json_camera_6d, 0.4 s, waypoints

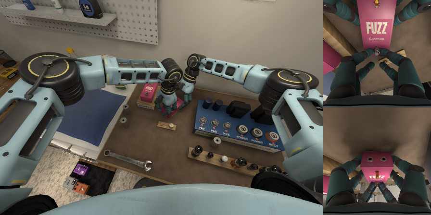R 82 -27 648, -33 76 56, 70 59 -40, 54, tips 19 -35 131, 19 35 131, -19 35 131, -19 -36 131. L 16 11 589, -6 60 79, 69 60 -40, 13, tips 19 13 131, 19 -15 131, -19 -14 131, -19 13 131. Base. Camera 551, 0 -56 -83
{"right": {"position": [0.082, -0.027, 0.648], "rotation": [0.636, -0.258, 0.728, 0.699, 0.592, -0.401], "gripper": 0.054, "thumb": [0.019, -0.035, 0.131], "index": [0.019, 0.035, 0.131], "middle": [-0.019, 0.035, 0.131], "ring": [-0.019, -0.036, 0.131]}, "left": {"position": [0.016, 0.011, 0.589], "rotation": [0.719, -0.524, 0.457, 0.692, 0.600, -0.401], "gripper": 0.013, "thumb": [0.019, 0.013, 0.131], "index": [0.019, -0.015, 0.131], "middle": [-0.019, -0.014, 0.131], "ring": [-0.019, 0.013, 0.131]}, "base": [0.000, 0.000, 0.000]}

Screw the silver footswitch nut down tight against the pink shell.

{"right": {"position": [0.082, -0.027, 0.649], "rotation": [0.634, -0.259, 0.728, 0.700, 0.591, -0.400], "gripper": 0.039, "thumb": [0.019, -0.021, 0.128], "index": [0.019, 0.011, 0.125], "middle": [-0.019, 0.011, 0.125], "ring": [-0.019, -0.013, 0.126]}, "left": {"position": [0.011, -0.003, 0.601], "rotation": [0.945, 0.308, -0.109, -0.317, 0.785, -0.532], "gripper": 0.000, "thumb": [0.018, 0.012, 0.131], "index": [0.019, -0.011, 0.130], "middle": [-0.019, -0.013, 0.131], "ring": [-0.019, 0.013, 0.131]}, "base": [0.000, 0.000, 0.000]}
